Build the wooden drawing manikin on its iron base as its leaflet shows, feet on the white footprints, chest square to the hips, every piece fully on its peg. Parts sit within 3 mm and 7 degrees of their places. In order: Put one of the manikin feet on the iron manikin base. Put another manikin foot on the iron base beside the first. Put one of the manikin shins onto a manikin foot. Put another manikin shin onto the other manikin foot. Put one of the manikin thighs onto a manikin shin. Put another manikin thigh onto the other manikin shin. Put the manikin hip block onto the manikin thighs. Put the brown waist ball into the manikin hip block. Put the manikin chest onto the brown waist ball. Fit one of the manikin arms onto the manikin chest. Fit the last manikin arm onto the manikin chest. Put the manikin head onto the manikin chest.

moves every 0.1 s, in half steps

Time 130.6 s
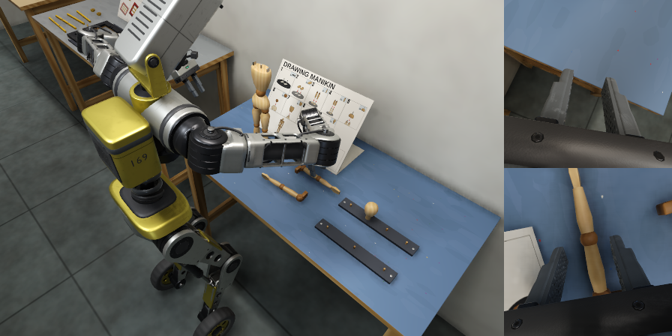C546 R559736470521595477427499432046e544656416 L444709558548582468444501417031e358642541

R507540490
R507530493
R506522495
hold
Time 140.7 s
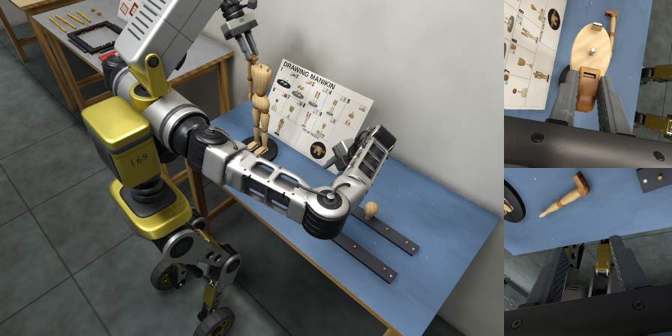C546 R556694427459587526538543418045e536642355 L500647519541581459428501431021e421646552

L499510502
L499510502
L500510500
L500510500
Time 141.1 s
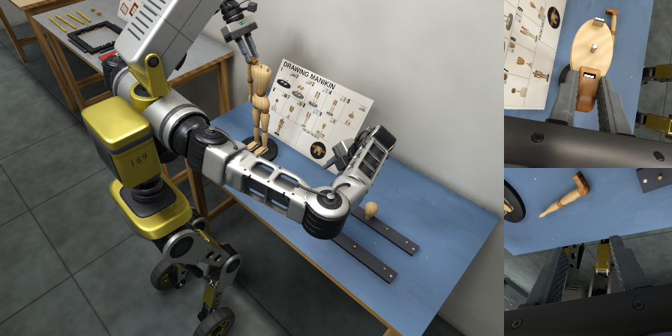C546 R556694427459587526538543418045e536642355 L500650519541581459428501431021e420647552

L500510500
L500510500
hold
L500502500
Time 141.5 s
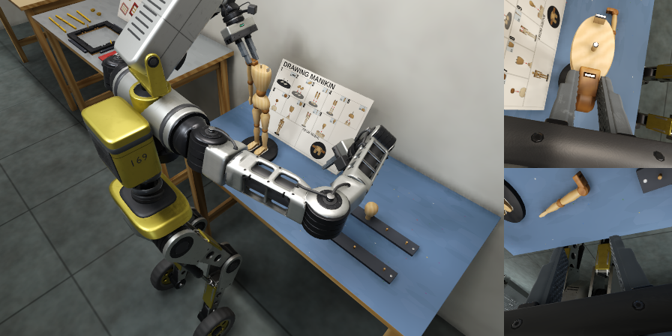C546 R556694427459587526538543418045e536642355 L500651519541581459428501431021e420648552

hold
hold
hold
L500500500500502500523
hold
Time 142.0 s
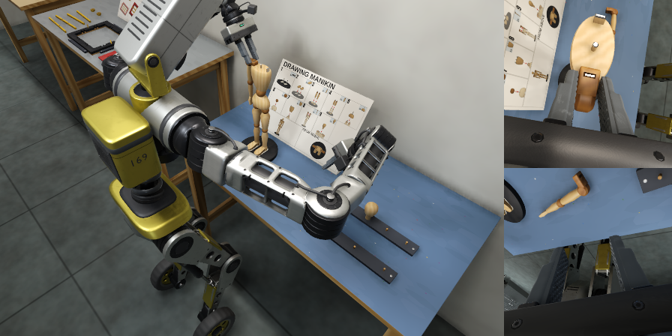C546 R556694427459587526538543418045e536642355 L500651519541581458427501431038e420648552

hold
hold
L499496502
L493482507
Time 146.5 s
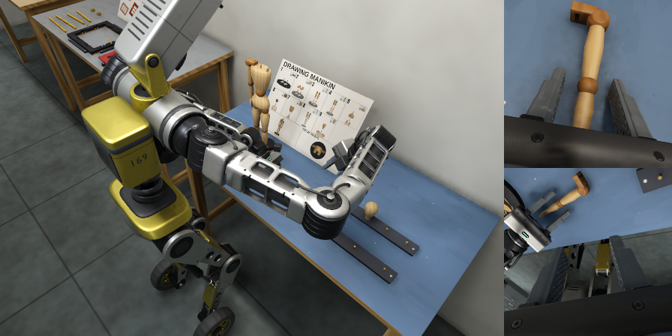C546 R556694427459587526538543418045e536643355 L526743458554569453434501425047e434694518

R493482510501500506500 L500500500500500500460
R485462521505500513500 L500498500500500500460
R475438536508502523500 L500482500500500500460
R465418549511504530500e517490524 L499462502497498500480
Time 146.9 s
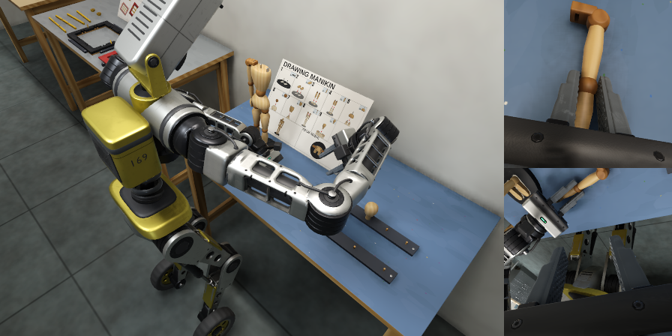C546 R552684433449580531531551420045e537643357 L526740458554569453434500425019e434694518

R460402560512506535500 L496434502494496501500
R458396563512506538500 L489412502490492503500
R455398564514506539500 L480394503483486507500
R458404563514506539500 L472384502475480512500
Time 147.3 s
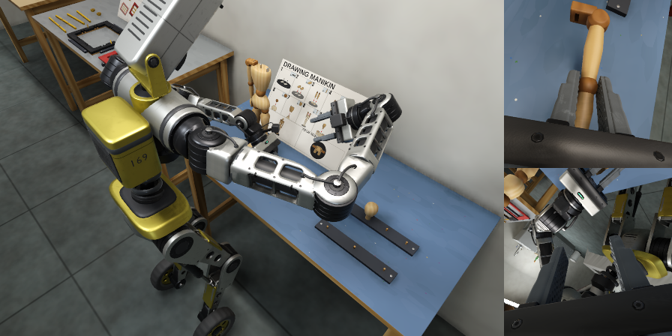C546 R542662447430560540511565424045e541641364 L523720458556567451441490420019e432691523

R462418557513504536500 L469378502472476512500
R469434547511504530500 L468378504469476512500
R480456532508504520500 L469378505469476512500
R489472519505502513500 L475376507468474514500
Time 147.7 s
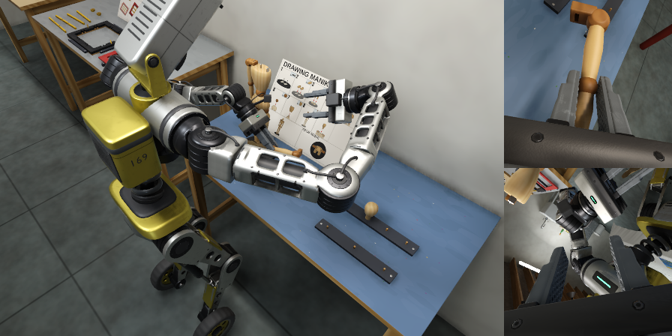C546 R537650456422542546497570429045e544641369 L516693460560561447459467415019e429689527

R494488508 L485376511465472515500
R499498502 L489374512464472513500
L477380508465472515500
L462388505468474514500e522472511
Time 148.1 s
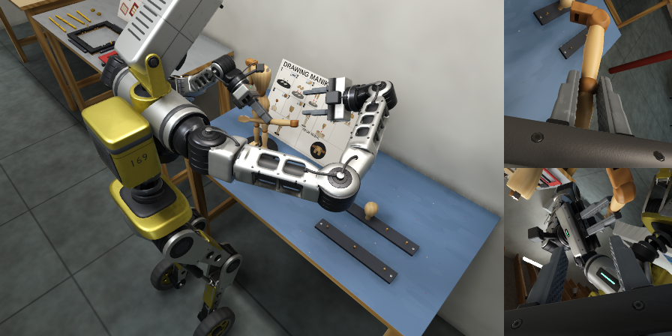C546 R536649456421540546495571429045e544641370 L512667462565553446482442421019e434685529

L456408500473478510500
L456430496478482507500
L467456494484488506500
L481474496490494503500
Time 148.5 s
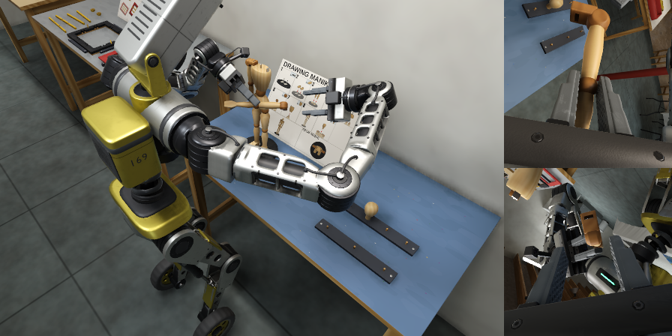C546 R536649456421541546495571429045e544641370 L503653462569549446494430429019e437681530

L491486499496498502500
hold
hold
hold
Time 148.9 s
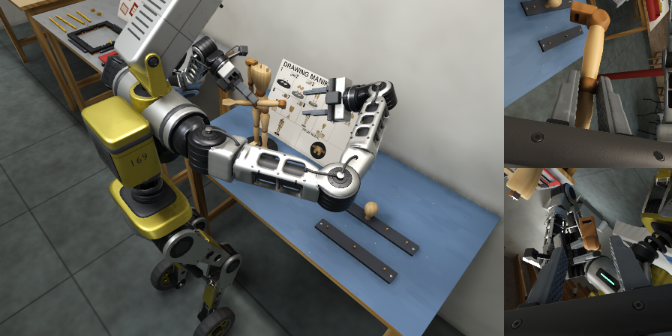C546 R536649456421541546495571429045e544641370 L503652462569549446495430429019e438680530

R487506508
R472512515
R463518521
R461520521502500501500
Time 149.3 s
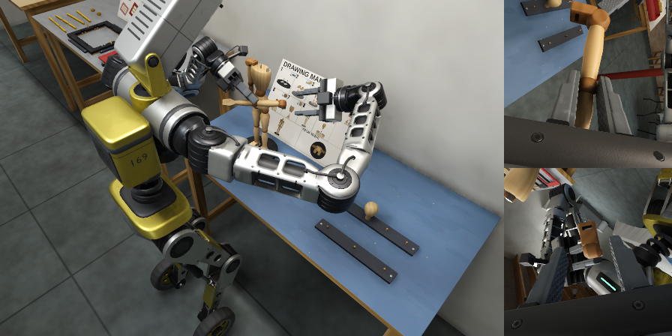C546 R530652460421541546495571429045e544642370 L503652462569549446495430429019e438680530

R463518521
R467516519
R474512516
R483508510
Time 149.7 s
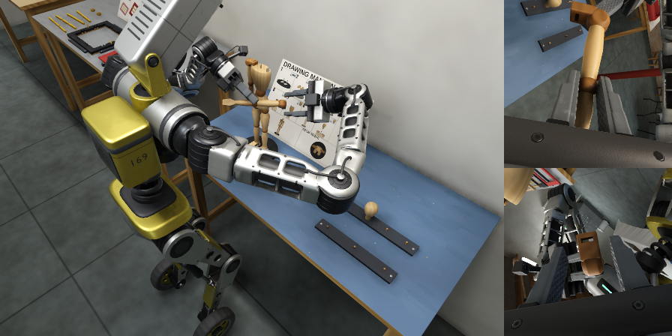C546 R524655463421540546495571430045e544643370 L503652462569549446495430429019e438680530

R491504506
R496502502
hold
R501500498500500500460
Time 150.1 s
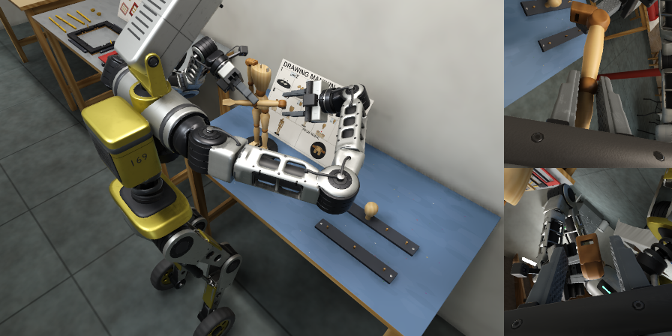C546 R523655464421540546495571430045e544644371 L503652462569549446495430429019e438680530

R501500498500500500460
R500500500500500500466
hold
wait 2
L500500500500500500526
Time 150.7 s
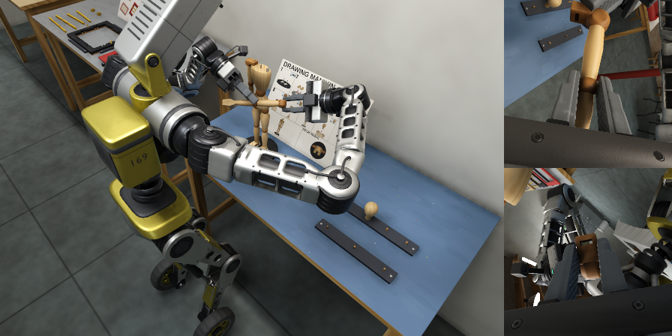C546 R523655464421540546495571430021e544644370 L503652462569549446495430429019e438680530

hold
hold
hold
L494494505
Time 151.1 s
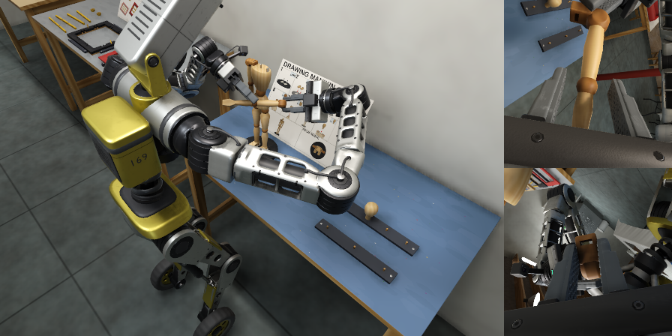C546 R523655464421540546495571430021e544644370 L503652462569549446495430429045e438680530

L480486515
L465476532
L453466550503500500500
R500498503502498497500 L450468570509500501500
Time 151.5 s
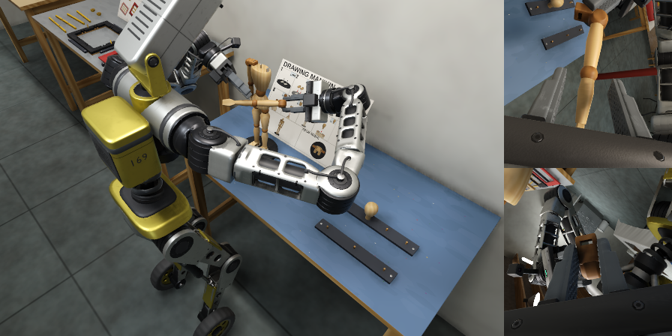C546 R523655464421540546495571430021e544644370 L496647468569549447495430429045e434677535

R500492507510492490500 L459476593515502503500
R498486516518482481500 L466486611521502505500
R495482524524472473500 L466494621524502505500e436476535
R494478530529468466500 L465502622527502504500
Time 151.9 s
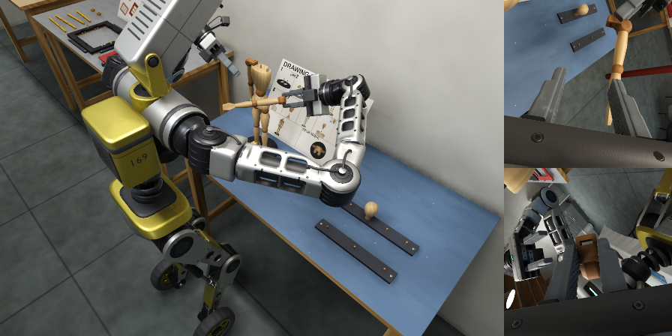C546 R523653467421545541514578440021e546643376 L487644491567558454496441419045e421671544

R494476533533466464500e514482556 L462510620527504504500
R495476531535464464500 L456520618525502506500
R497478532537462462500 L451530615525502506500e399486515
R497480535535462461500 L448540608527502504500e391488506
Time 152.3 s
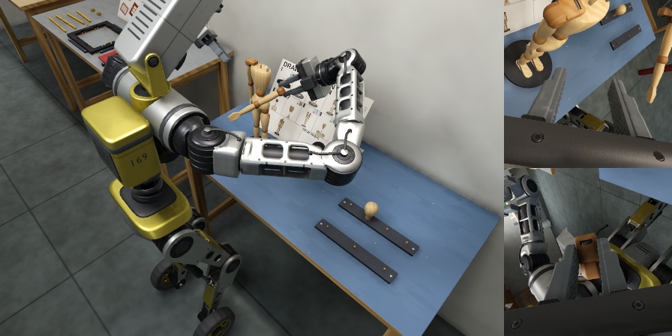C546 R522648474425558533549582470021e549640389 L478648516564568464495457410045e402668548

R497480535534464463500 L445552603527502504500e398500492
R497482535534464463500 L441562593524502505500e406510480
R497484535535464461500 L442570586524502505500e410514471
R497486535537464462500 L442576582524502505500e416518463
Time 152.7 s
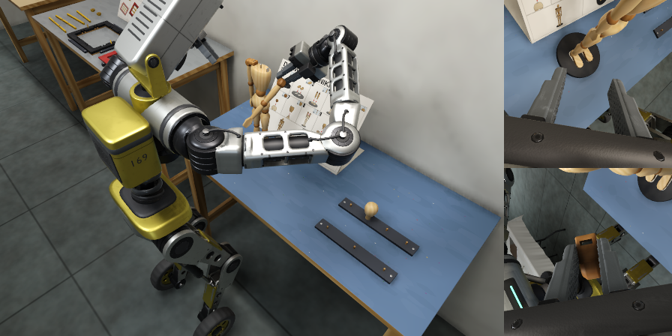C546 R521644481435570530575566507021e549636400 L465661537562575476494474404045e380670545

R497488535535464464500 L441582576524500505500e428524456
R499490536534462463500 L442588569523500506500e440534450
R501490537535462461500 L443590563521502505500
R501492537534464463500 L450584553519502504500
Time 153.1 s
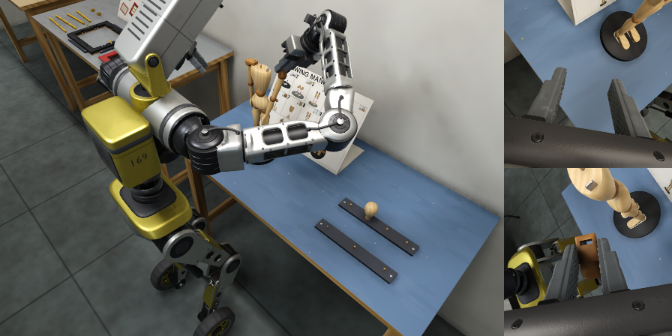C546 R521641489448579533582536544021e548633408 L453679552559580488494490401045e367677534

R499492536534466463500 L457570543517500504500
R494500540530468468500 L470552532512500504500
R482512543525474476500 L481534521509500501500
R480522539516484484500 L489520512
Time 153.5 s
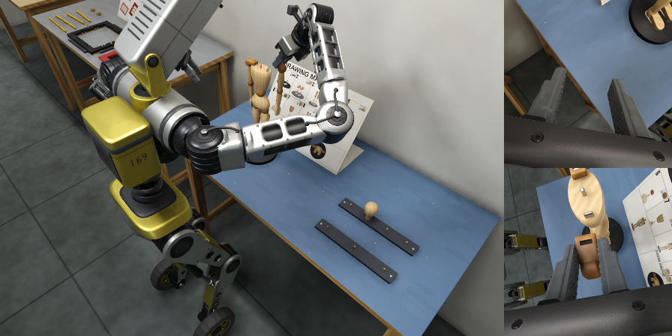C546 R519642498459582540574505567021e547632413 L446691560558582496493500400045e362681527

R482520526
R488514514
R495506504500500500500
hold
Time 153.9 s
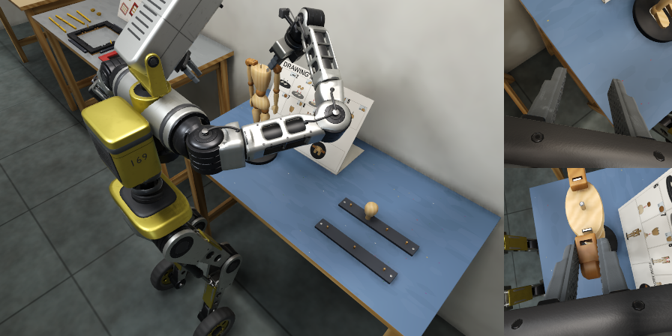C546 R516645502460582541572500570021e546633416 L445692560558582496493500400045e362682526

hold
R500500500
R498502503
R494502508
R493502510
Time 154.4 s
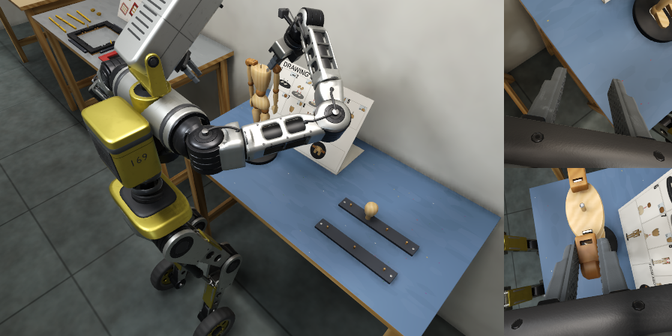C546 R516645503460582541572500570021e546633416 L445692560558582496493500400045e362682526

R493502507
R493504507
R493504507
R494504508502498501500
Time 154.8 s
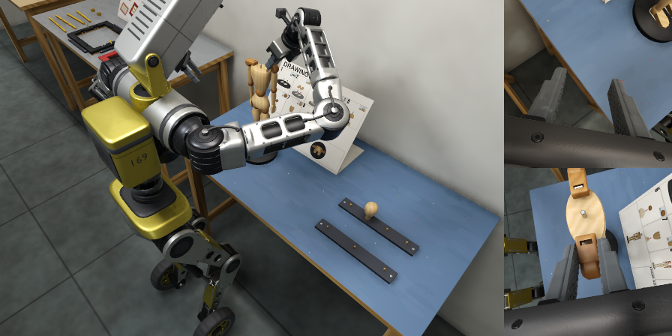C546 R514646504460582541572500570021e546633418 L445692560558582496493500400045e362682526

R494502508
R497504505
R499508502
R500510500
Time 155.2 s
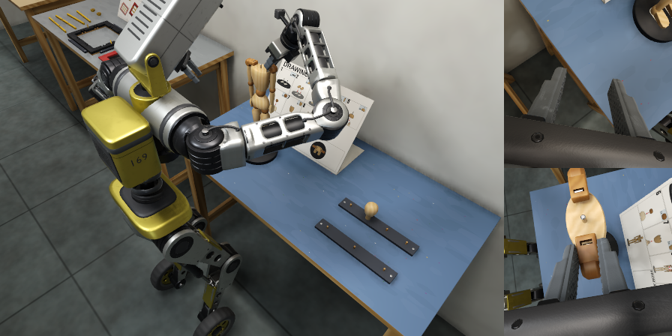C546 R513647505459581542571500570021e546634419 L445692560558582496493500400045e362682526

R500508500
R500508500
R500510500
R501510498
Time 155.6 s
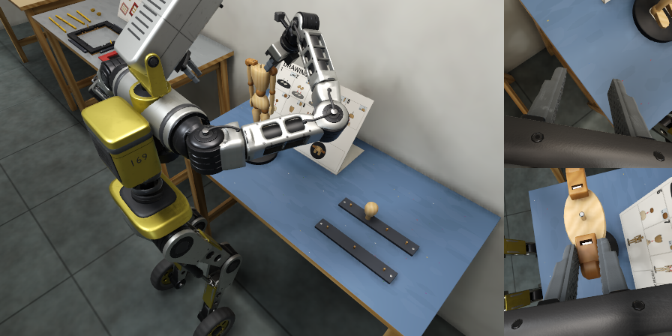C546 R513649505459581542571500570021e546635418 L445692560558582496493500400045e362682526

R501510498
R498510499
R498510499
hold
